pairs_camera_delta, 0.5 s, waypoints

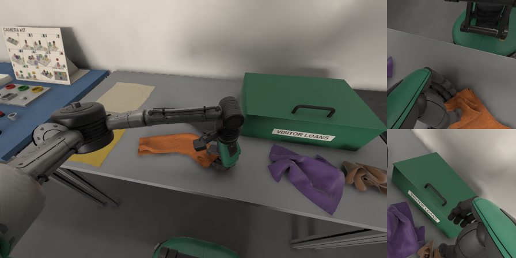R 444 -27 270, 3 67 75, -2 -75 67, 47, tips 15 16 124, 21 78 125, 4 78 125, -13 78 122, -27 80 109. L 67 101 515, -35 24 91, -57 -82 0, 26, tips 15 -27 124, 21 -67 125, 4 -68 125, -13 -65 122, -28 -68 109. Base. Head 12 40. Camera 478, -3 -67 -74

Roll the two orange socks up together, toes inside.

R: grip=+1 thumb thumb_x=+0 thumb_y=+0 thumb_z=+0 index index_x=+0 index_y=+0 index_z=+0 middle middle_x=+0 middle_y=+0 middle_z=+0 ring ring_x=+0 ring_y=+0 ring_z=+0 little little_x=+0 little_y=+0 little_z=+0 | L: position x=-2 y=-1 z=+3 rotation rx=+3.6 ry=-2.6 rz=+2.2 grip=-15 thumb thumb_x=+0 thumb_y=-13 thumb_z=-2 index index_x=+0 index_y=+8 index_z=-1 middle middle_x=+0 middle_y=+6 middle_z=-1 ring ring_x=+0 ring_y=+7 ring_z=+0 little little_x=+0 little_y=+7 little_z=+0 | base forward=+0 left=+0 turn_left=+0.0
